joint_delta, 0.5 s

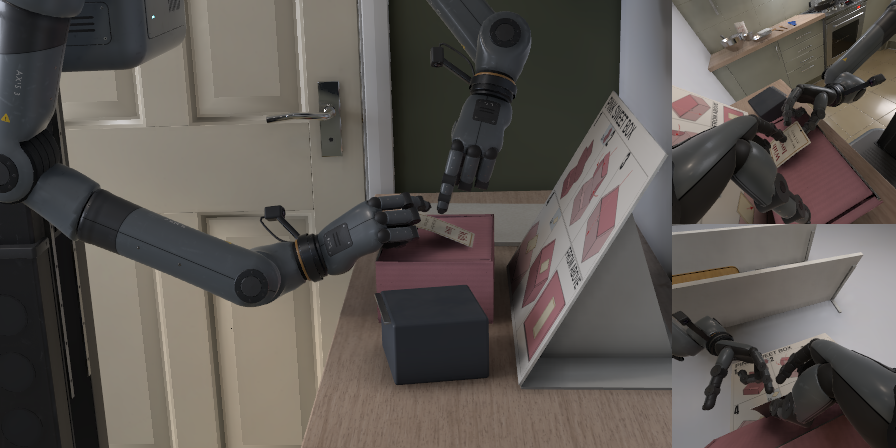R joints -28 -6 -6 92 162 -41 -116, 467 -81 123, 83 55 -11, 49 -61 63, 11, tips 17 26 124, 25 65 125, 6 44 75, -13 40 66. L joints 94 27 -132 65 -5 49 96, 522 -13 143, -25 17 -95, 10 98 14, 62, tips 17 7 123, 28 -99 125, 6 -44 75, -13 -40 67. Torso joints 827. Base. Camera 494 -1453 506, -9 96 -27, 100 8 -5

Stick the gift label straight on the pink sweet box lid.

R501498500492511495484501t500499499i500500500m500500500r500500500 L431491552454430522530499t500500500i500500500m500500500r500500500 B500500500
